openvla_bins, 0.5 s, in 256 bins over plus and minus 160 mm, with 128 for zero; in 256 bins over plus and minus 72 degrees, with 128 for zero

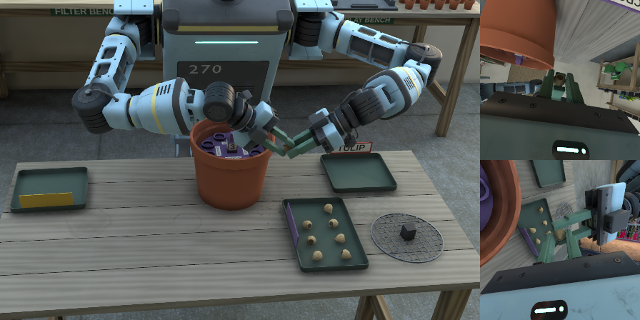R 110 -32 1432, 76 48 44, 64 -67 -37, 22. L 125 -25 1442, -85 48 20, 13 57 -81, 23. Base. Camera 1780, 5 -82 -58

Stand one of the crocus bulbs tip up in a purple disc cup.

128 129 128 128 128 128 44 128 128 128 128 128 128 81 128 128 128
